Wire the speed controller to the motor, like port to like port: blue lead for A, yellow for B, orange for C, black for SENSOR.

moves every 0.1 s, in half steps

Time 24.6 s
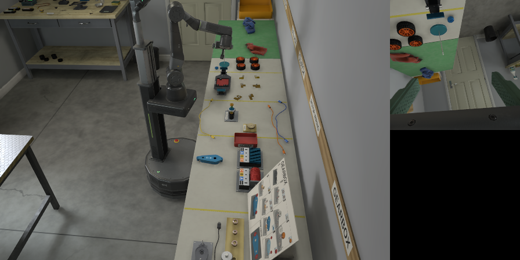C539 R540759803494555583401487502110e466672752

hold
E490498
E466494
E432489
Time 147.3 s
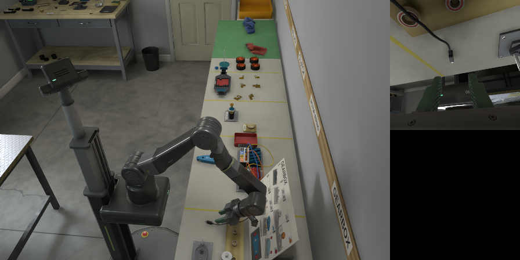C539 R514816479435571526462500407040e504701494

E530501
E563503
E597505
E623507
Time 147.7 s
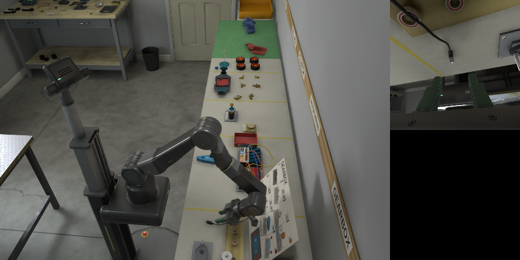C539 R514816479435571526462500407040e504701494

E636507
E634507
E617506
E587505
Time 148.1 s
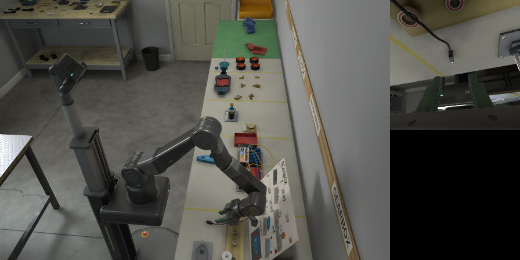C539 R514816479435571526462500407040e504701494

hold
hold
hold
hold
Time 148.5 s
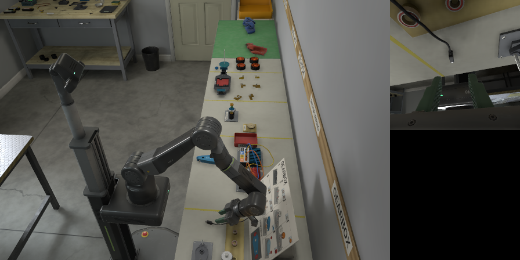C539 R514816479435571526462500407040e504701494

hold
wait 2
R487516507500500500485
R477532514
R466546522500498500500
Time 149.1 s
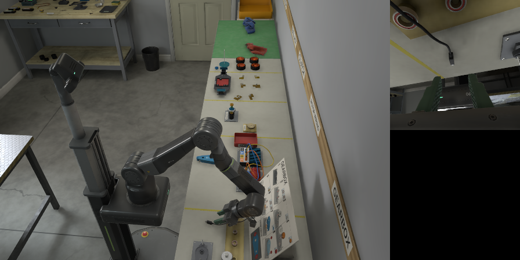C539 R512820480434571526462500407040e505702494

R462554523502496500500
R467556520
R475550514
R483538509
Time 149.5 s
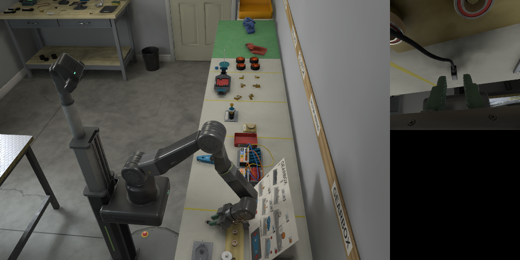C539 R505831484434570526464500407025e510707495

R488526505
R494512502
hold
R498502502500500500475
hold
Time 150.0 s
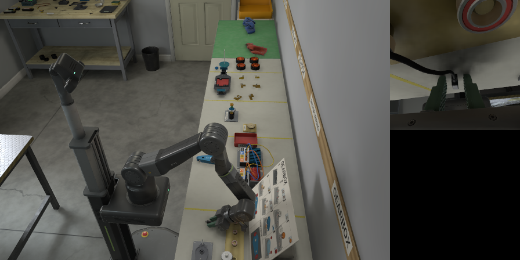C539 R504834485433570526464500407025e511709494

hold
hold
R498502502500500498500
hold
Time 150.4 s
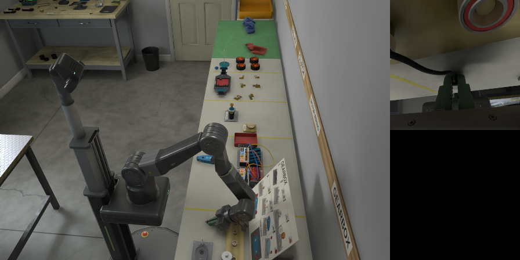C539 R504834485434570526464500407008e511709495

hold
hold
R498480502
R500454504
R507424511498500494500
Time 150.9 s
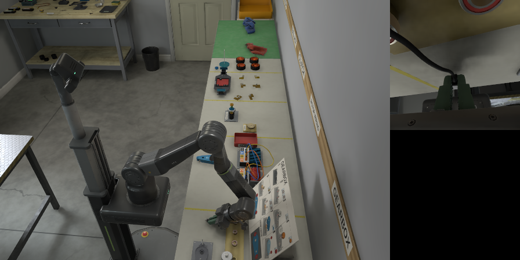C539 R504830485434571526464500407008e508706495

R513408519495500486500
R524400530490500465500
R533400538486498449500
R539406541482498439500
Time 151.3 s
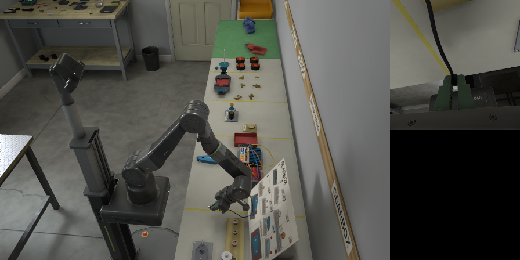C539 R509810491452586520465502406008e489684504

R541412543482498437500
R543412543482498437500
R545408545482498437500
R547402549486498441500
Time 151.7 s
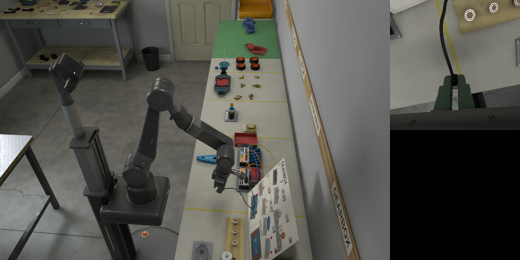C539 R519791500497600506468505405008e458666515

R548394553488496445500
R550394560491494455500
R550400566496494468500
R553416578501494480500
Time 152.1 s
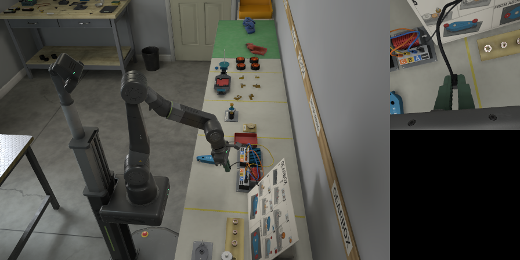C539 R529768513529596500474508404008e436661518

R558434590503494490500
R563460603504492498500
R565484607506492500500
R567502609504492500500
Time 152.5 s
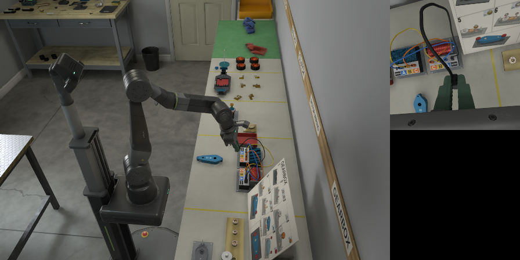C539 R542759534533594504479511403008e441661522

R567512607502494496500
R567516607497494490500
R567518605493496481500
R569518603490498473500
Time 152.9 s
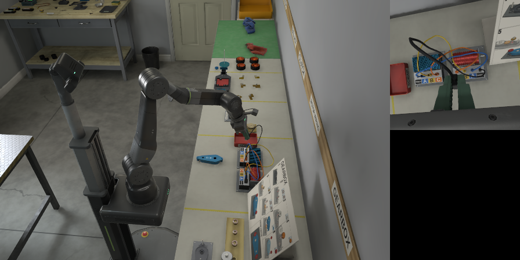C539 R557762557539592503484510402008e455666533

R573518601486498467500
R573520601483498463500
R571526601483498461500
R565538599488498467500
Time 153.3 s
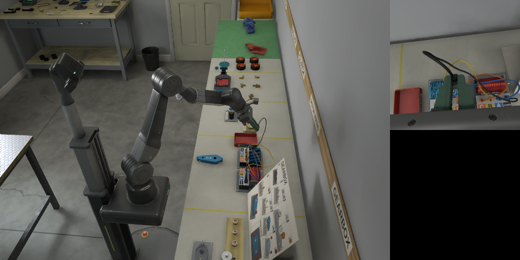C539 R573766579560579493486502401008e466674548

R560550594492500475500
R538572583497500486500
R511592569
R479604547
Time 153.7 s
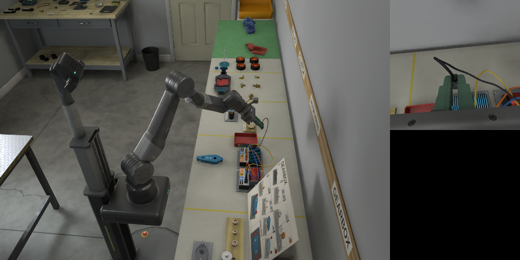C539 R581781598569572490486500401008e478687563

R452606527
R437600514
R435590508
R444574504
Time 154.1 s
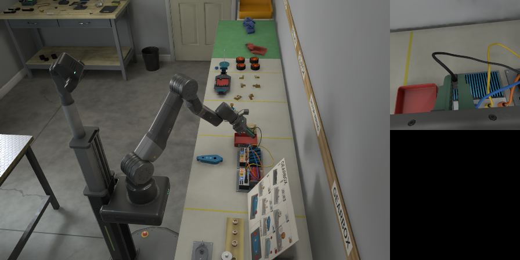C539 R570802603569571490486500401008e481694570

R452558503
R464540503
R474528500
R486512499500500500500
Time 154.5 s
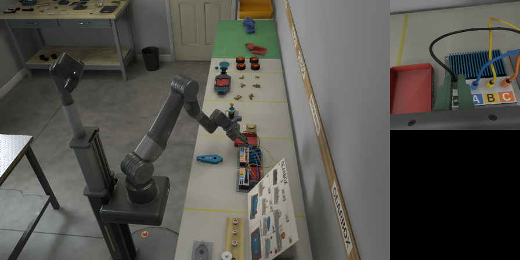C539 R562813604569572490486500401008e482697573

R494502498
hold
hold
hold
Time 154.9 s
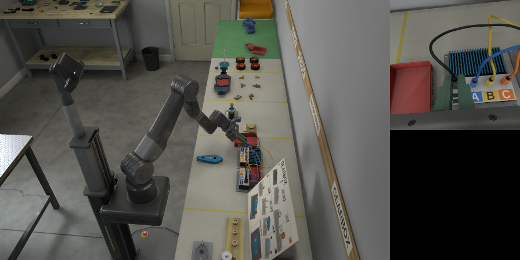C539 R562813604569572490486500401008e482698573

hold
hold
R498496496
hold
